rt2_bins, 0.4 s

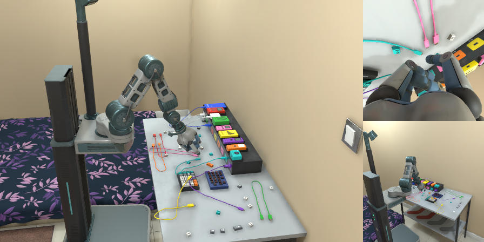R 514 -26 60, 52 11 -85, 83 17 53, 0, tips 0 21 128, 21 0 158, 0 -19 96, -20 0 158. Base. Camera 322 -1707 1115, 6 89 -46, 100 -6 2

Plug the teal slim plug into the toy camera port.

0 128 126 106 126 128 147 255 128 128 128 128 128 128 128 128 128 128 128 128 128 128 128
